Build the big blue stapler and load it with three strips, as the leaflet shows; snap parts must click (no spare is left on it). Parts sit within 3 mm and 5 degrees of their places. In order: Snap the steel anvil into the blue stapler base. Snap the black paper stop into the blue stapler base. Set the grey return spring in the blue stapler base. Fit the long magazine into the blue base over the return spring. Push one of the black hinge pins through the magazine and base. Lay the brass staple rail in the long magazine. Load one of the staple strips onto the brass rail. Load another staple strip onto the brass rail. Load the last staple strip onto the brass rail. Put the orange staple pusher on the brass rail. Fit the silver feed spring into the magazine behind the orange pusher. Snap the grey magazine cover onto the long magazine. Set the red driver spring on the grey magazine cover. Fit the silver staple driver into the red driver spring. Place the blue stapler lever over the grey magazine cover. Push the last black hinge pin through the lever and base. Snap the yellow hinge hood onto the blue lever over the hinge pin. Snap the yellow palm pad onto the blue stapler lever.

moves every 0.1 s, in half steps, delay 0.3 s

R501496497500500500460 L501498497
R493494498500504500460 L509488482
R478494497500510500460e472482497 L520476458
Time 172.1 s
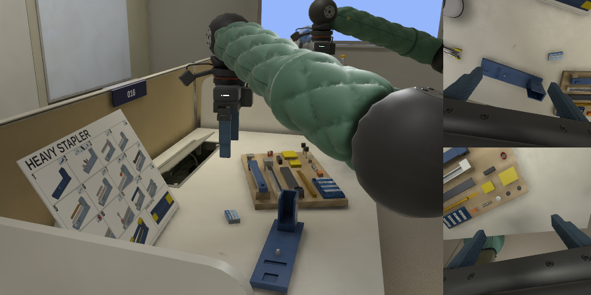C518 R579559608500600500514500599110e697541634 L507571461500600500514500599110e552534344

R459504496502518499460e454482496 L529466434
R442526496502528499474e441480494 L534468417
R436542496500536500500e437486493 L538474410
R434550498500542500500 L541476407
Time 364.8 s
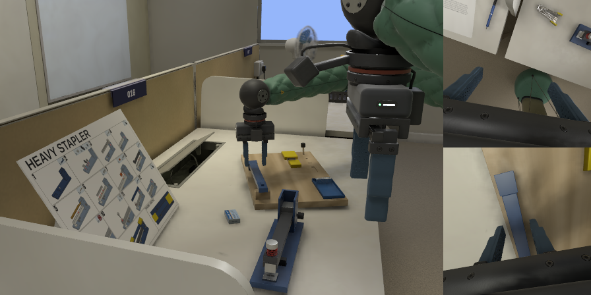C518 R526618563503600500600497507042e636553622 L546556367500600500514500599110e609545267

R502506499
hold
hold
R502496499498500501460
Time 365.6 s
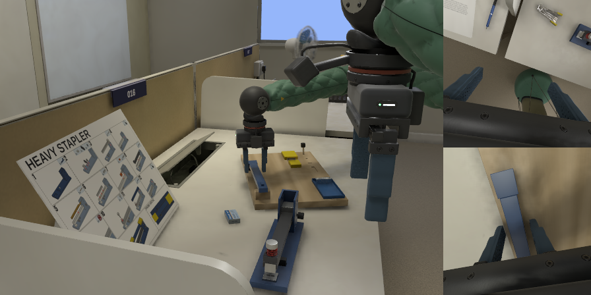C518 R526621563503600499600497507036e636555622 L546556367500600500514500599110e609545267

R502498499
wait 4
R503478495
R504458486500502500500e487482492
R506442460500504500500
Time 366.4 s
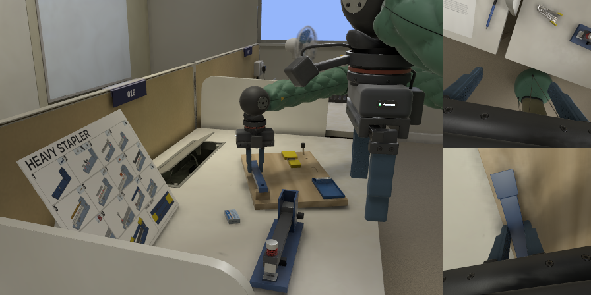C518 R526621563503600499600497507023e636555622 L546556367500600500514500599110e609545267

R508438434500506500500
R510446419500508500500
R511450410500508500500
R513458405498508501500e455478471
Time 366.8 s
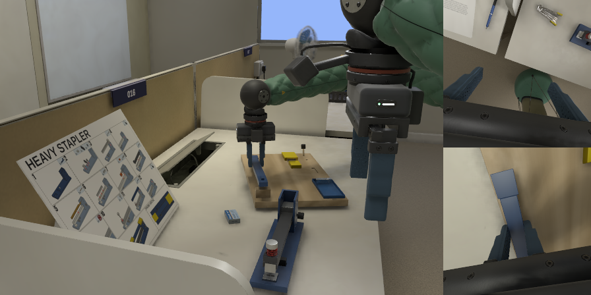C518 R527613557503600499600497505023e634551620 L546555367500600500514500599110e609544267

R515462403499510503500e451474465
R515464403501512502500
R514468401500512500500
R514470399498512501500
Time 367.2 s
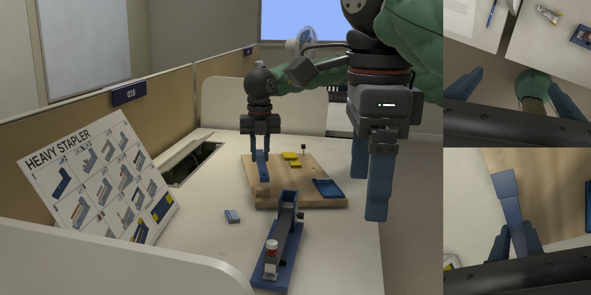C518 R529604537502600499600498498023e626545615 L546556367500600500514500599110e609544267

R514474399498510501500e443480453
R514476401498510501500e444478451
R514476399499512503500e440480444
R514480401501512502500e442484445
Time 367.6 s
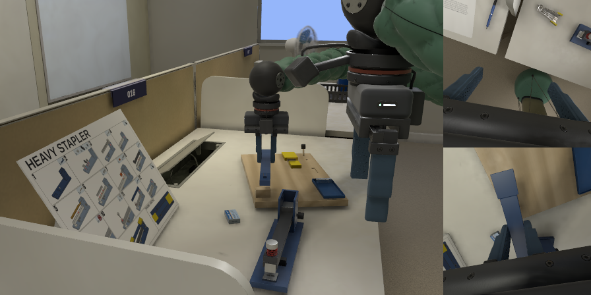C518 R531598516501600500599499489023e616541607 L546556367500600500514500599110e609544267

R515484396498510501500e440482439
R514490401498510501500
R514494401498508501500
R513502410500506500500
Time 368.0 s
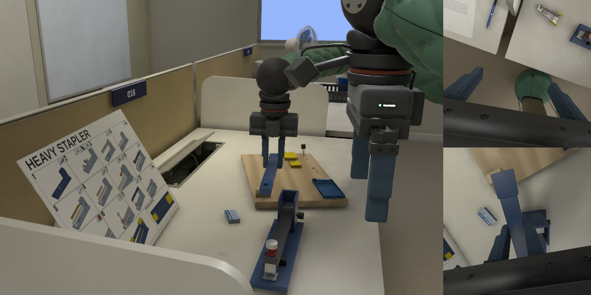C518 R534594494501600501598500481023e604535596 L546556367500600500514500599110e609544267

R513510422498506501500
R508518447499504503500
R507524470499502503500
R505520488
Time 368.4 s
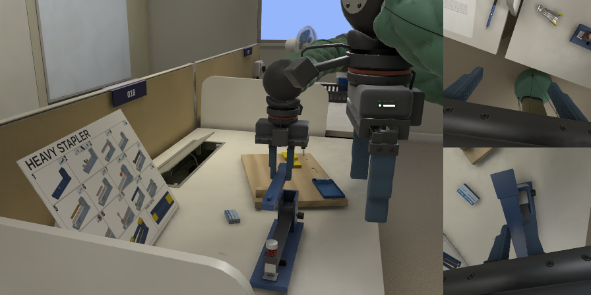C518 R536594473501600500597499475023e594533584 L546556367500600500514500599110e609544267

R503510497e491508490
R503500501e493504492
R503496501e493506492
Re494506494
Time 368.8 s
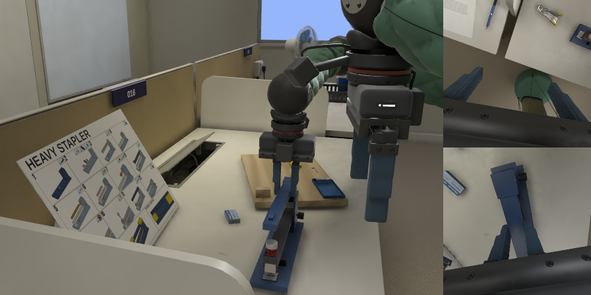C518 R537599467500600500596500473023e591535581 L546556367500600500514500599110e609544267

hold
hold
hold
R503496503
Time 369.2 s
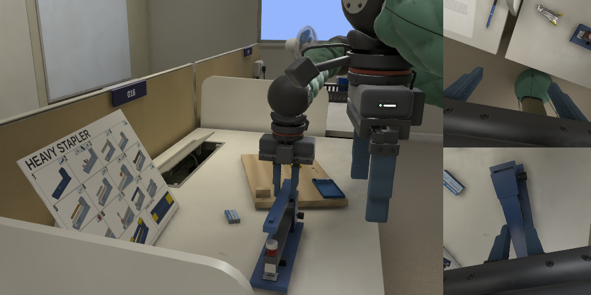C518 R537600467500600500596500473023e591535581 L546556367500600500514500599110e609544267

R504496505
hold
hold
hold
R503498501
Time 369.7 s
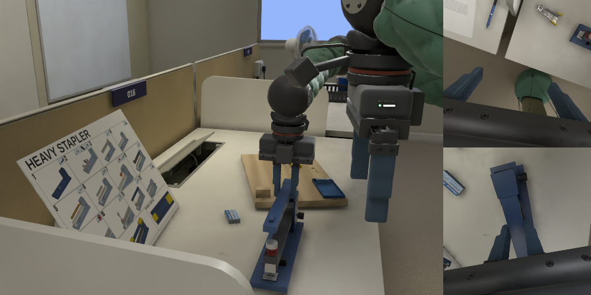C518 R537600467500600500596500473023e591535581 L546556367500600500514500599110e609544267

R503504501
R501508502
R501508502
R503506501
R503508501
